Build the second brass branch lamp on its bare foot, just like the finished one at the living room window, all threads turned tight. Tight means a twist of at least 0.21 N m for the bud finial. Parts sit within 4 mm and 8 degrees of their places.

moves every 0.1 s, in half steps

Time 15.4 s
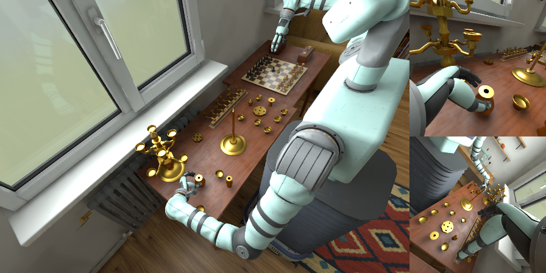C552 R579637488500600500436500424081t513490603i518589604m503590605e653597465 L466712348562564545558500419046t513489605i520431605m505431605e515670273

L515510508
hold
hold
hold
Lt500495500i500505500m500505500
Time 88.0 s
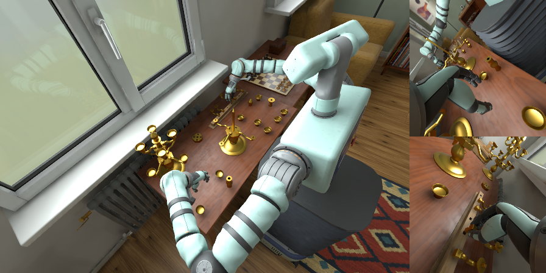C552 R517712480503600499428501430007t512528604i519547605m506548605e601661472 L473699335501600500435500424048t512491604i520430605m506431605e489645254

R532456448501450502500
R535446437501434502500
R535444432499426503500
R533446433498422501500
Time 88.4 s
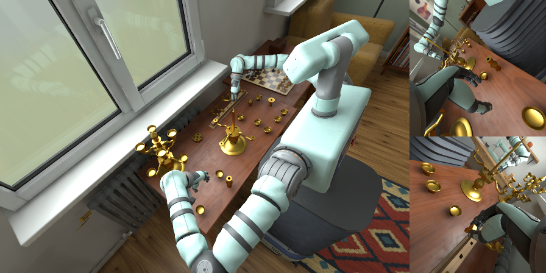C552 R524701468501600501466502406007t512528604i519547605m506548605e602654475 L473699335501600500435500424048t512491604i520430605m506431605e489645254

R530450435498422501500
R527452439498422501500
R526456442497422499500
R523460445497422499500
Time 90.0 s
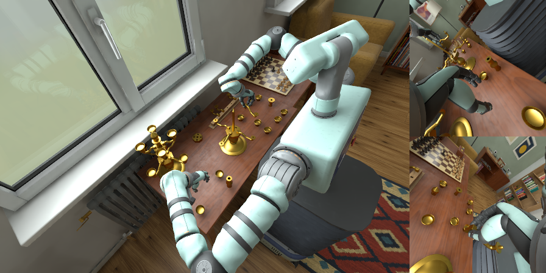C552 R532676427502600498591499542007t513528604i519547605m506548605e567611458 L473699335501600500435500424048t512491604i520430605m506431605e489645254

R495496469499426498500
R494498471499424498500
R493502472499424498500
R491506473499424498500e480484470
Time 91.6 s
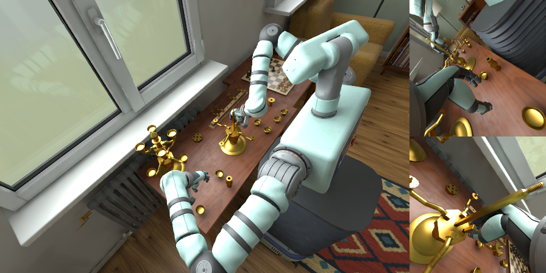C552 R518690412504600507428498570007t513528604i519547605m506548605e559604447 L473699335501600500435500424048t512491604i520430605m506431605e489645254

R504500500
hold
hold
R503508501500498500500
R503516501500496500500
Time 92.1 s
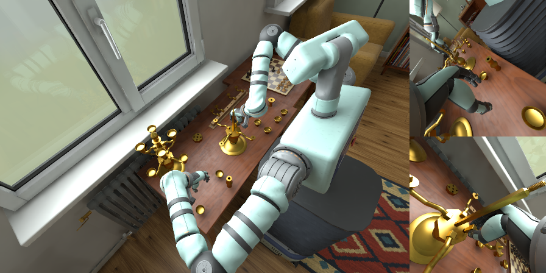C552 R518691412504600507428498569007t513528604i519547605m506548605e559604448 L473699335501600500435500424048t512491604i520430605m506431605e489645254

R503520501501496502500
R504520500
R504516498
R504512498
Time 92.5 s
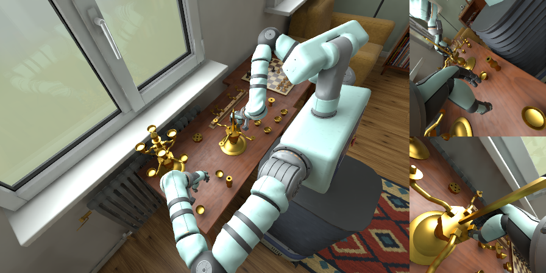C552 R518695412503600507427497568007t513528604i519547605m506548605e558607447 L473699335501600500435500424048t512491604i520430605m506431605e489645254

hold
R503504501
hold
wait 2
R504506500t501510497i499495498m499495498
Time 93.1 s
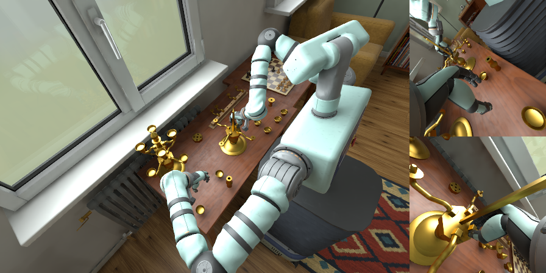C552 R518696412503600507427497568007t512528604i519547605m506548605e558608448 L473699335501600500435500424048t512491604i520430605m506431605e489645254

Rt500501500i500500501m500499500
Rt500499500i500501500m500501500
Rt500498500i500502500m500501500
R503506501t500498500i500503500m500502500
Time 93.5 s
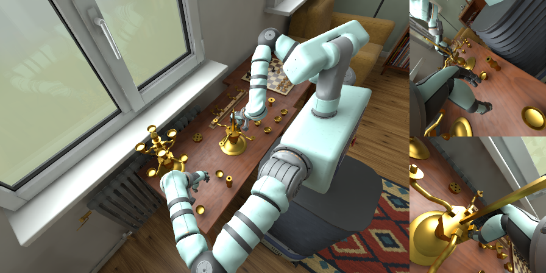C552 R518695412503600507427497568010t512527604i519548606m506549606e558608448 L473699335501600500435500424048t512491604i520430605m506431605e489645254

Rt500497500i500503500m500503499
Rt501491500i500511500m500509499
Rt501490500i500513500m500508500
R504504500t501489501i501513500
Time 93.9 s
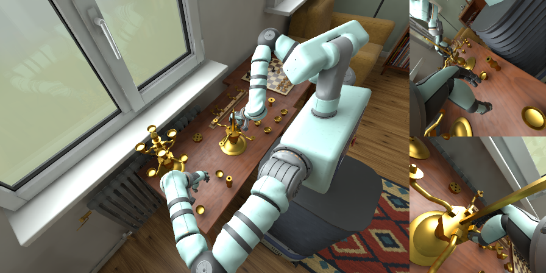C552 R518696412503600507427497568021t512523604i519556605m506557605e558608448 L473699335501600500435500424048t512491604i520430605m506431605e489645254

Rt501491501i501509500
R506494499t501492501
R506478499t501492501i500498500
R504468498t500500501i500495500
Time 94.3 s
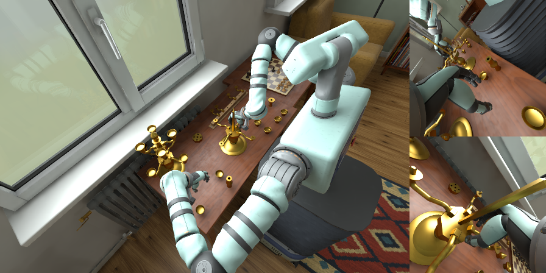C552 R518694412503600507427497568034t513514605i520564605m506558605e559606448 L473699335501600500435500424048t512491604i520430605m506431605e489645254

R504468498t500505500
R504478498i500497500
R504490500
Rt500502500
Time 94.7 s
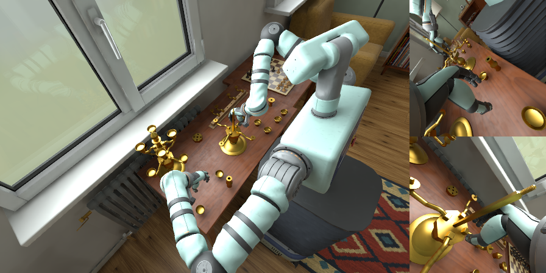C552 R518689412503600508427497568027t513519605i520559605m506558605e561602448 L473699335501600500435500424048t512491604i520430605m506431605e489645254

hold
R502500499
hold
hold
R504500500
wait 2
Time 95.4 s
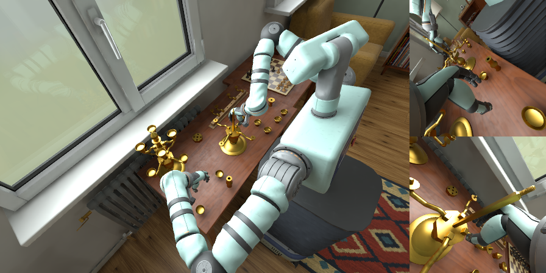C552 R518689412503600508427497568026t513520605i520559605m506558605e561602448 L473699335501600500435500424048t512491604i520430605m506431605e489645254

R512486505500516500500 L519506502495490494500t501502500i500498500m500497501
R521472514498534501500 L533512508488480486500
R531458525498552501500 L543516514483468475500
R537452533498568501500 L546518519480458465500
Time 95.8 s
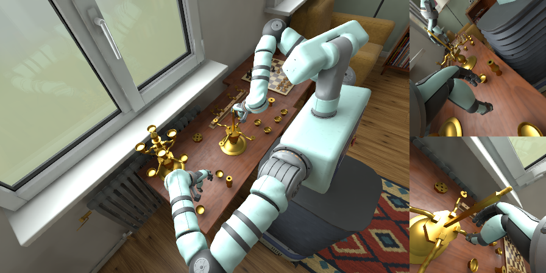C552 R521683415504600506445498583026t513520605i520559605m506558605e563599448 L478702337512599492446500416052t513493604i520429605m506428606e487644255

R539454536500576500500 L541516522482452460500
R539462541500578500500e512498510 L533514521484450456500
R540470542501578502500e513504516 L527512518488450455500
R541478544501578502500e516508523 L522510516491452455500
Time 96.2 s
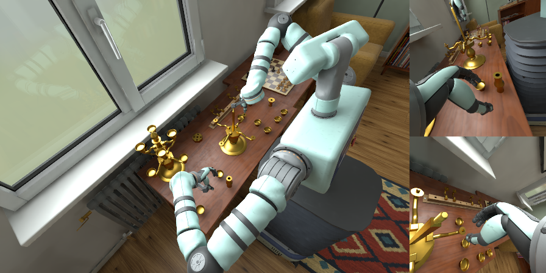C552 R529674423505600502499498600026t513520605i520559605m506559605e568596451 L486705342547588491480500402052t513493604i520429605m506428606e486647257

R540488547500578500500e515516524 L517508511495460460500
R542496550500578500500e517524529 L511506508500466469500
R541504553501578502500 L509504504502474477500
R542512555501580502500 L507502501502484486500
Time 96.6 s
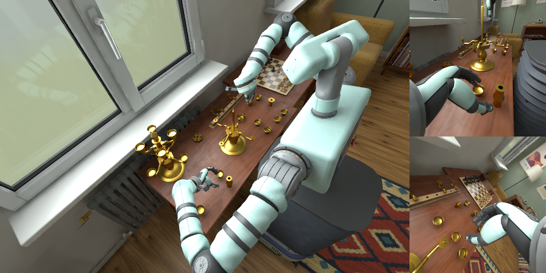C552 R537673434504600499555499583026t513520605i520559605m506559605e575599458 L489706344568573504506499400052t513493604i520429605m506428606e489651255

R543518557501580502500 L504500500501492493500
R544524559502578499500
R547528561502576499500
R548530563503576501500
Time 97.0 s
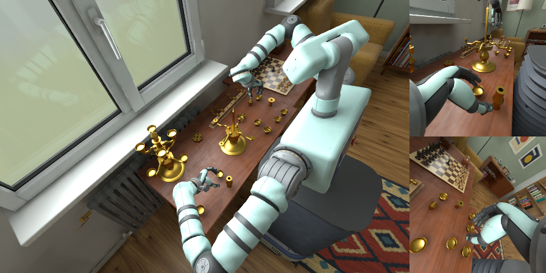C552 R546678447502600498593499537026t513520605i520559605m506559605e586607468 L489706345571571507510499400052t513493604i520429605m506428606e489652255

R552532566503576501500
R557534567503576501500
R560532568503576501500
R562528567503576501500
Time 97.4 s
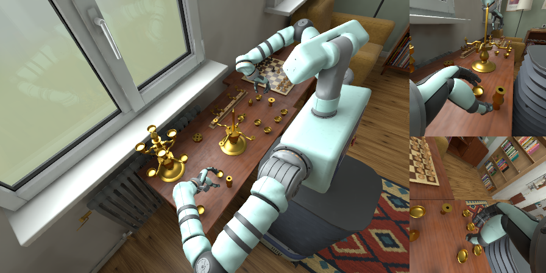C552 R558685462500600499598499479026t513520605i520559605m506559605e603616475 L489706345570571507510499400052t513493604i520429605m506428606e489652255

R559524562503568501500
R553518554502556499500
R540510538502540499500
R526506525500526500500
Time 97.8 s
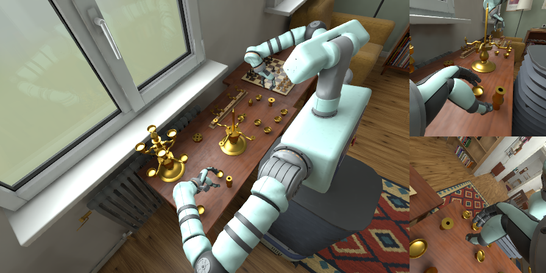C552 R568689474500600500580500440026t513520605i520559605m506559605e617620477 L490706345570571506510499400052t513493604i520429605m506428606e489652255

R515502512500514500500
hold
hold
hold
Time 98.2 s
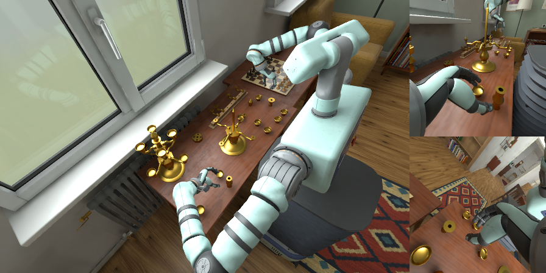C552 R570689475500600500576500435026t513520605i520559605m506559605e619620476 L489706345571571506510499400052t513493604i520429605m506428606e489652255

L518512500t500498500i500501500m500501499
L532526501t500491500i500504500m500504499
L536532504t500497500i500502500m500502500
L536532504t500493500i500504500m500503500
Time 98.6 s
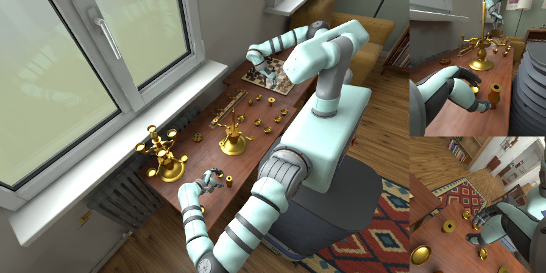C552 R570689475500600500576500435026t513520605i520559605m506559605e619620476 L494711345571571506510499400044t513488604i520431605m506431605e491655254

L535530502501500502500t500501500i500501500m500501500
L532528501
L530524501
L525522501t500502500
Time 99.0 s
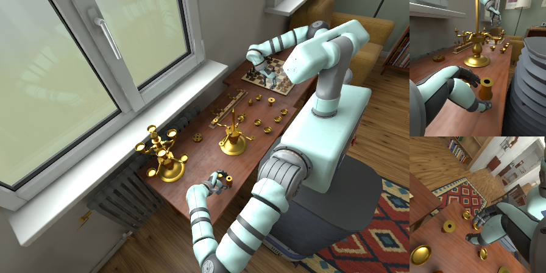C552 R570689475501600500576500435026t513520605i520559605m506559605e619620476 L501717346570571507510500400044t513488604i520432605m506432605e493660254

L516512501
hold
hold
hold
Lt500495500i500505500m500505500
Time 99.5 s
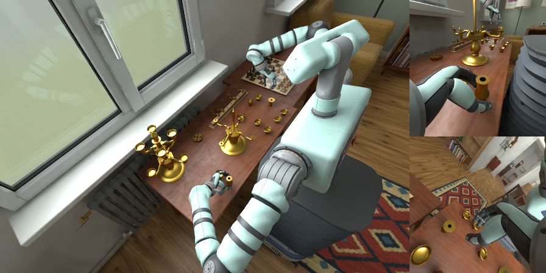C552 R570689475501600500576500435026t513520605i520559605m506559605e619620476 L502719346570571507510500400044t513489604i520432605m506432605e494661254

hold
Lt500495500i500505500m500505500
Lt500496500i500505500m500504500
Lt500496500i500505500m500504500
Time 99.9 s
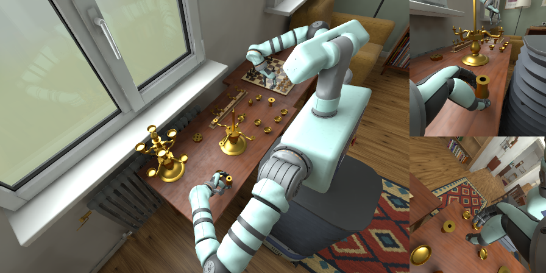C552 R570689475501600500576500435026t513520605i520559605m506558605e619620476 L502719346570571507510500400032t513483605i520439605m506438605e494661254

Lt500496500i500505500m500504500
Lt500496500i500505500m500504500
Lt500498500i499500500m500499500
Lt500495499i499502499m500502499
Lt500490498i499504499m500504499
Lt501486496i499507498m500507498
Lt501487497
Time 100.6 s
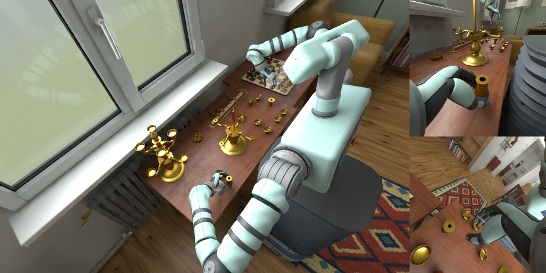C552 R570689475500600500576500435026t513520605i520559605m506559605e619620476 L502719346570571507510500400026t513480604i520442605m506441605e494661254

Lt501487497i499508498m499507498
hold
L504492500
L504476500
L502464499
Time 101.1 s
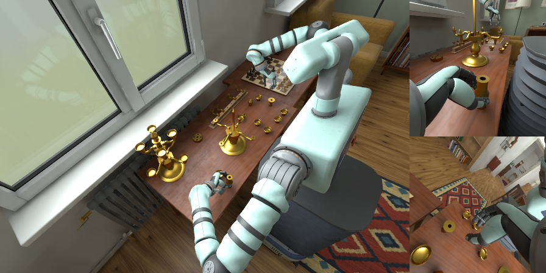C552 R570689475501600500576499435026t513520605i520559605m506558605e619620476 L503717346570571507510500400024t513479604i520444605m504441605e493660254

L502464499i500505499
L504476498
L504488500
hold
